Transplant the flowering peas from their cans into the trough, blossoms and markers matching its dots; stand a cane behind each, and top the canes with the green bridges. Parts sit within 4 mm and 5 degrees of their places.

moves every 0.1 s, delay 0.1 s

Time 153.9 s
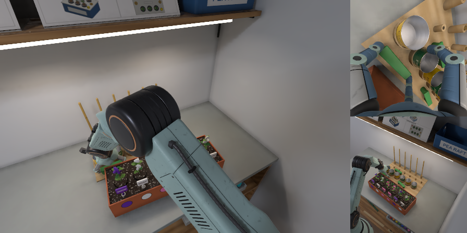C540 R420668368478589540555477581103t500435647i544526647m446532647e484551306

Rt500505501i501500500m505492501
Rt500504500i503502500m504493500
Rt500503500m503495500
Rt500501500i499500500m501499500
Rt500499500i499499500m500501500
Rt500497500i501500500m498502500
Rt500495500i504502500m496502500
Rt500491500i516509500m490504500
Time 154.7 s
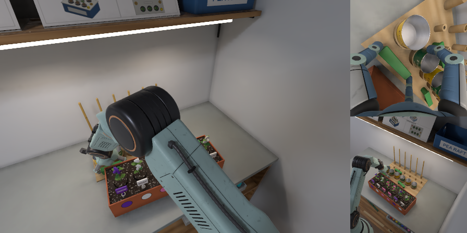C540 R420668368478589540555477581106t500433646i544525647m445534646e484551306

Rt500497500m494502500
Rt500501500i511507499m498500500
Rt500504500
hold
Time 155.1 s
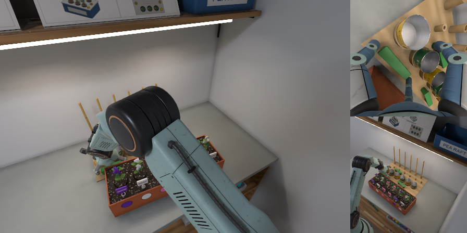C540 R420668368478589540555477581125t500428646i559534647m438536647e484551306

hold
Rm500499500
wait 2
R500492499t500497500i503501500m498501500
R501485498
R502481497
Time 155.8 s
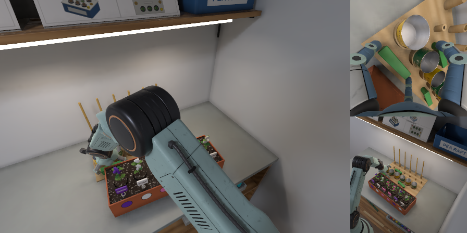C540 R420667368478589540555477581125t500429646i561535647m439535647e484550305

R502481500
R502483509501501501500
R502485520501502501500
R503488533501503501500
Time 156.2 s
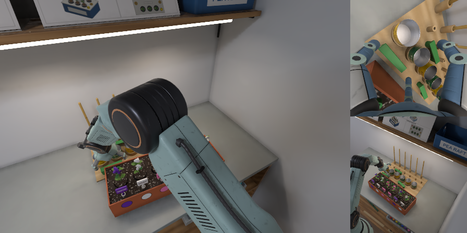C540 R420659369478589541555477580129t500427646i563536647m437536647e487546304

R503490542
R503493546501502500500
R504494548502502501500
R504496544
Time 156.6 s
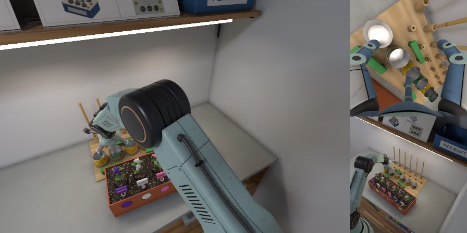C540 R421654386479588542558477578130t500427646i563536647m437536647e488551310

R503497538502501501500
R502498529
R501499518501501500500
R501499509
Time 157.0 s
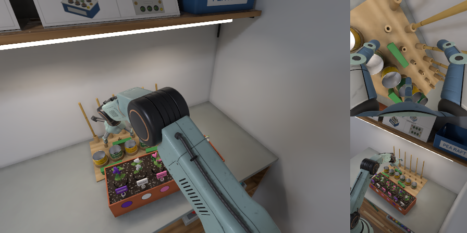C540 R423653402478587544560476576129t500427646i563536647m437536647e489558318

hold
R500499500
hold
hold
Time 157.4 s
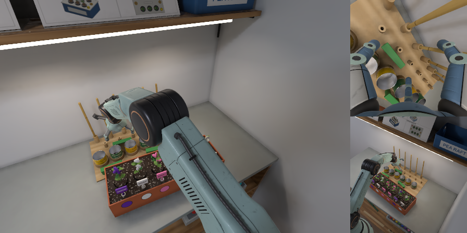C540 R423653405479587545560476576129t500427646i563536647m437536647e489560319

hold
R500507501
R500514502
R500519503500501500500
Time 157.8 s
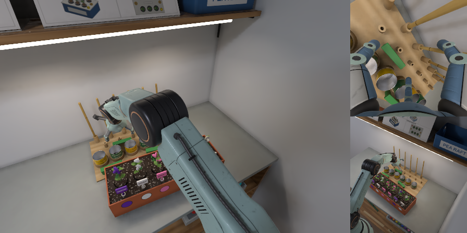C540 R423655405479587545560476576129t500427646i563536647m437536647e489560319

R499521504
R499521504
R499520503
R499515503
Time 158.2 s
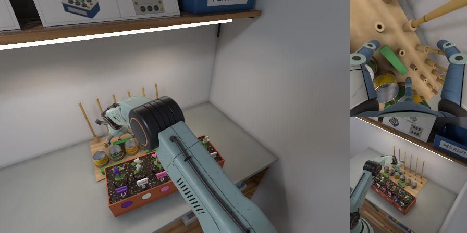C540 R423663407479587545561476575129t500427646i563536647m437536647e487566321

R499511502
hold
R500502500
hold
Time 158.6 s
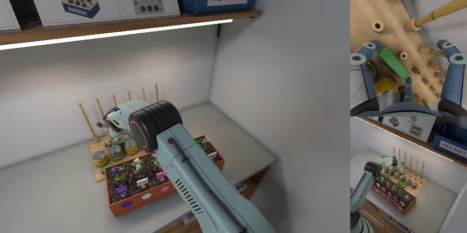C540 R422667407479587545561476575129t500427646i563536647m437536647e486570323

hold
Rt500514500i489494500m511494500
hold
Rt500509500i494497500m506497500
Rt500499501i499500501m502498501
Rt500501501i498499502m505494502
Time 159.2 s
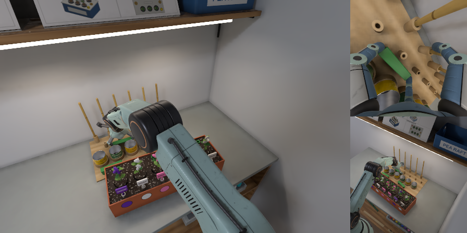C540 R422667407479587545561476575111t500437646i554531647m444534646e486570323

hold
Rt500507500i494497500m507494500
Rm506495500
Rt500507500i496498499m506494500
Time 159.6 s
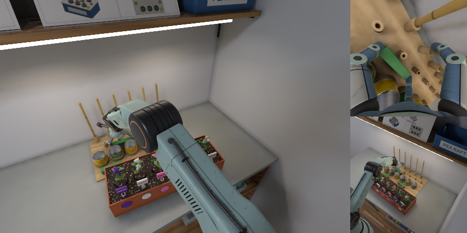C540 R422667407479587545561476575110t500435647i552530648m445533647e486570323

hold
Rm505492501
R500495500
R500486500
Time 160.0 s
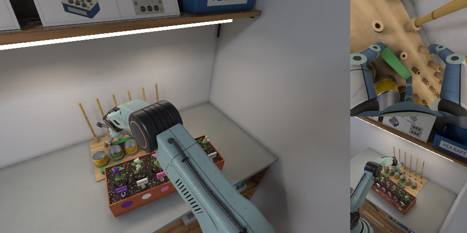C540 R422667407479587545561476575106t500436647i548528647m445533647e486570323

R499476498
R497468494500499500500
R494465485500498500500
R489466475500498500500
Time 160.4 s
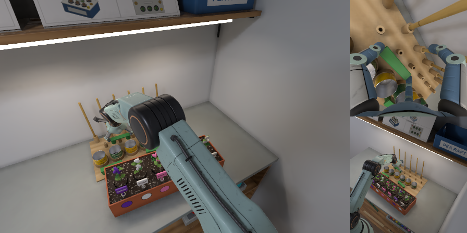C540 R421656405478587545560475576106t500436647i548528647m445533647e487564320

R484478473500498500500
R478494479500498500500
R474512489500498500500
R472526499500498500500
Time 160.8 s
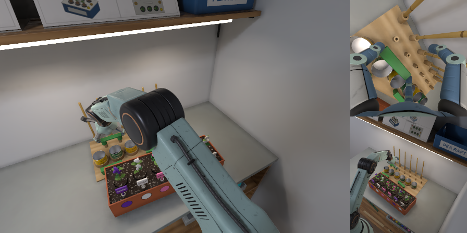C540 R413649395477586545558475578106t500436647i548528647m445533647e486557314

R475528504500498500500
R483521504
R491511503500499500500m505491501
R497504501
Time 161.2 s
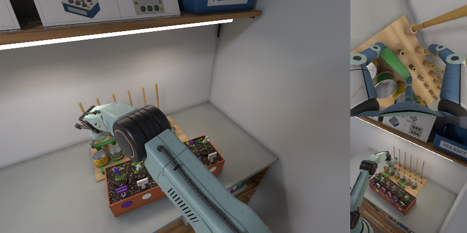C540 R404659396476587544556475579106t500436647i548528647m445533647e479569316

hold
hold
hold
hold
R500505500
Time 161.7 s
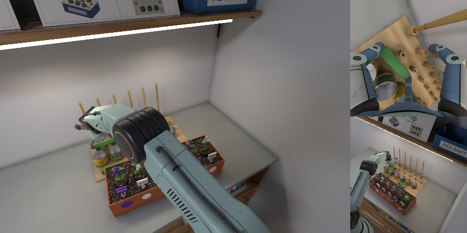C540 R404660396476587544556475579107t500436647i548528647m444532647e479571316

R500510500
R500512500
R500512501
R500512500
